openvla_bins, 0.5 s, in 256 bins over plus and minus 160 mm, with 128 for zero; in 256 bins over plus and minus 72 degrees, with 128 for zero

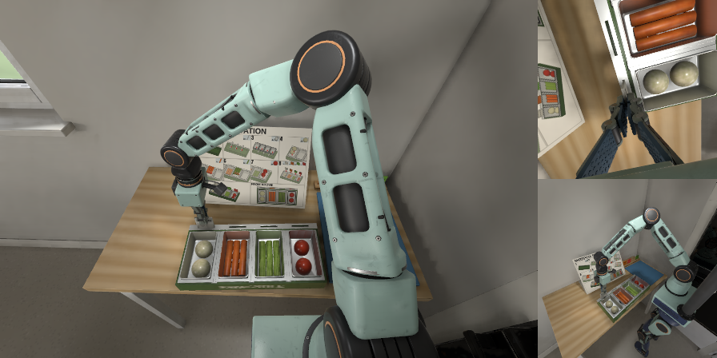R -207 123 713, -3 68 73, 2 73 -68, 3. Base. Camera 1580, 0 -67 -74

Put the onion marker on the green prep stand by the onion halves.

127 134 134 128 129 127 0 128 128 128
